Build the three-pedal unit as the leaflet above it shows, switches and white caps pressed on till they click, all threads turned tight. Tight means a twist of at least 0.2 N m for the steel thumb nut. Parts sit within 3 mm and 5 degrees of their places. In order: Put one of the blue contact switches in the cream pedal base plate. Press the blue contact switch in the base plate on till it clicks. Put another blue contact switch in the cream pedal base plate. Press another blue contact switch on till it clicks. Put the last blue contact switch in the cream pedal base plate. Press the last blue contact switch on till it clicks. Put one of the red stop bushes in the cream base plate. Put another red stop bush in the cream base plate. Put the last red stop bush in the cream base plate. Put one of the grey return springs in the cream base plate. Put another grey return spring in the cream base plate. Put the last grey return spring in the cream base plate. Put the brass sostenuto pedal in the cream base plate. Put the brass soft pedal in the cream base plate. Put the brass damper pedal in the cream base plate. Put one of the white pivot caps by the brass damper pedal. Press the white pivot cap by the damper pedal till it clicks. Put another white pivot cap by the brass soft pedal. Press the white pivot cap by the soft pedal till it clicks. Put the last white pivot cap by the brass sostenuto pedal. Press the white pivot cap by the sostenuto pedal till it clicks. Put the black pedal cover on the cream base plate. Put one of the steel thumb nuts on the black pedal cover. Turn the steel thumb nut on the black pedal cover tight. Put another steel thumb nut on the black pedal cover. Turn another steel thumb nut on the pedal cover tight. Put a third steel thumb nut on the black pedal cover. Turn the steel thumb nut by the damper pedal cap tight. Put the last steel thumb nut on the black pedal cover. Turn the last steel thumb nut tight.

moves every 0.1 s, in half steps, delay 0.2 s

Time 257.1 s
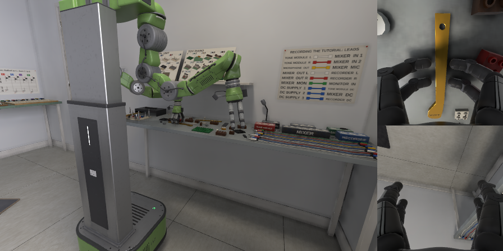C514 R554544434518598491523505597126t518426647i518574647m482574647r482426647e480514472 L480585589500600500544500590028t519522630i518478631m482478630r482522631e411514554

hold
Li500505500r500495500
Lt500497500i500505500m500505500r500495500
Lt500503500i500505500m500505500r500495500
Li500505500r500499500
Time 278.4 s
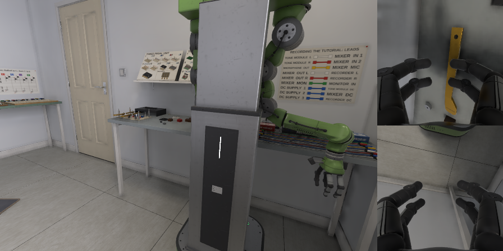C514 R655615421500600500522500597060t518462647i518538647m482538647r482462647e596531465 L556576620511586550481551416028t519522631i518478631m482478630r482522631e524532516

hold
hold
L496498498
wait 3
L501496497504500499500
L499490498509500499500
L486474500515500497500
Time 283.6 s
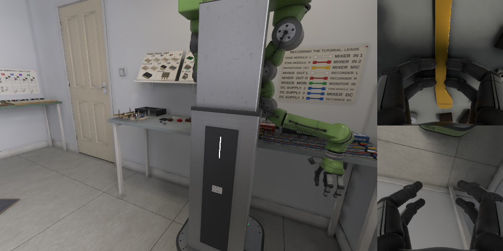C514 R655615421500600500522500597060t518462647i518538647m482538647r482462647e596531465 L542585620500600500476500403013t519515630i518486630m482486630r482515630e527521545

L499490498506500498500
L499490498512500497500
L501490497521500495500
L501488497527500494500
L501486497532500493500
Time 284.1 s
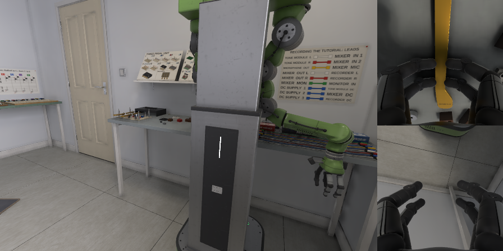C514 R655615421500600500522500597060t518462647i518538647m482538647r482462647e596531465 L542584620501600504476504403013t519515630i518486630m482486630r482515630e526522542

L499482498535500491500
L499478498535500491500
L499472498533500492500
L501468497532500493500
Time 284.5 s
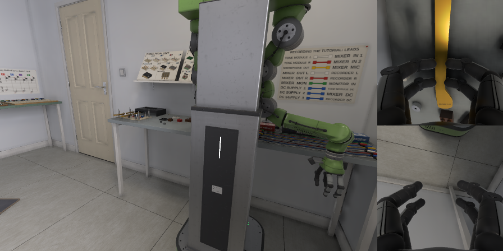C514 R655615421500600500522500597060t518462647i518538647m482538647r482462647e596531465 L542582621506596526477527407013t519515630i518486630m482486630r482515630e523529529

L501468497525500495500
L501474497517500496500
L499482498511500498500
hold
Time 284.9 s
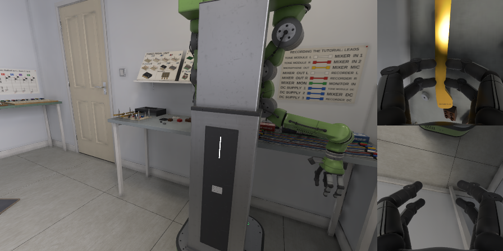C514 R655615421500600500522500597060t518462647i518538647m482538647r482462647e596531465 L542576621511588547479548415013t519515630i518486630m482486630r482515630e521532517

hold
hold
hold
L499490498504500499500
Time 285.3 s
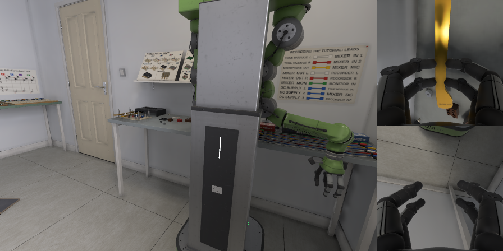C514 R655615421500600500522500597060t518462647i518538647m482538647r482462647e596531465 L542574621512585551480552417013t520515630i518486630m482486630r482515630e520533515

L497482495509498499500
L484474487506494498500
L468470478500488500500
L455478470491484501500
L448488466484480501500
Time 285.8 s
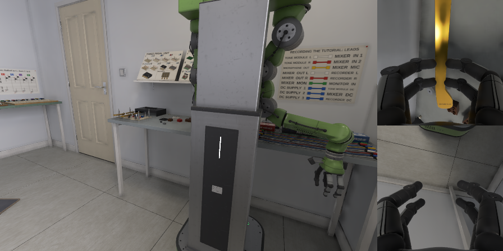C514 R655615421500600500522500597060t518462647i518538647m482538647r482462647e596531465 L541571621512583554482555419013t520515630i518486630m482486630r482515630e520533512

L448496466479478502500
L446502464477478501500
L439508459477476501500
L431510455477474501500
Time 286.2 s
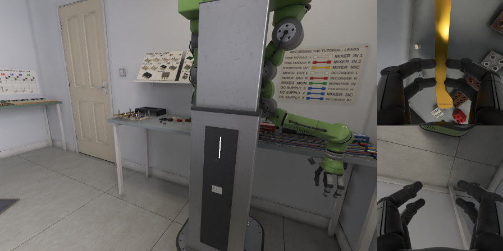C514 R655615421500600500522500597060t518462647i518538647m482538647r482462647e596531465 L531568614504588547493547412013t520515630i518486630m482486630r482515630e519533510

L424510452478470500500
L421512447479468497500
L420512446479468497500
L418512447479468495500
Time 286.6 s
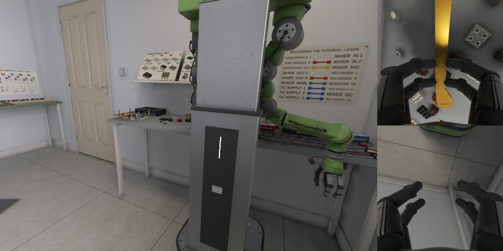C514 R655615421500600500522500597060t518462647i518538647m482538647r482462647e596531465 L516570605497594533510533406013t520515630i518486630m482486630r482515630e518532510

L418512447479468495500
L420512446479468495500
L421514447481468494500
L422516449482468491500
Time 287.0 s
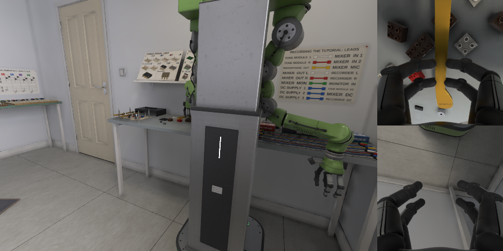C514 R655615421500600500522500597060t518462647i518538647m482538647r482462647e596531465 L499573594495598518533519407013t520515630i518486630m482486630r482515630e516531509

L427518453483472492500t499485491i501524483m501524483r501474481
L439522459486476493500
L464528476491486497500
L486530490496494498500
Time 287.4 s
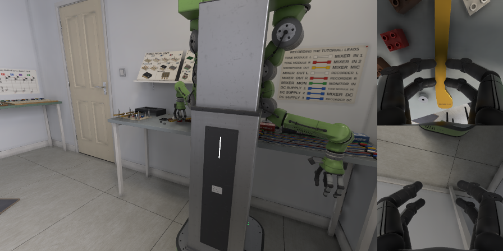C514 R655615421500600500522500597060t518462647i518538647m482538647r482462647e596531465 L482577583498600504554505416013t519515630i518486630m482486630r482515630e513531511

L498524497
L501516497
hold
hold
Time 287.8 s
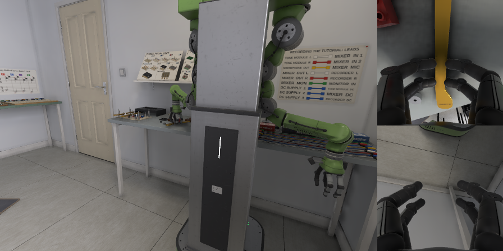C514 R655615421500600500522500597060t518462647i518538647m482538647r482462647e596531465 L477583580501600500559500419012t519515630i518486630m482486630r482515630e511531512

hold
L499500498t500493496i500513493m500513493r500485492
Lt500500501i500501500m500501500r500499500
L502498499t500501500i500499500m500499500r500501500
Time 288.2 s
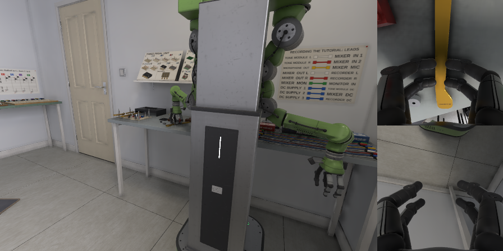C514 R655615421500600500522500597060t518462647i518538647m482538647r482462647e596531465 L477585580500600500559500419012t519515630i518486630m482486630r482515630e511531511

Lt500502500i500498500m500499500r500502500
Lt500502499i500498499m500498499r500502499
Lt500503499i500498499m500498499r500502499
Lt500502500i500498500m500497500r500502500
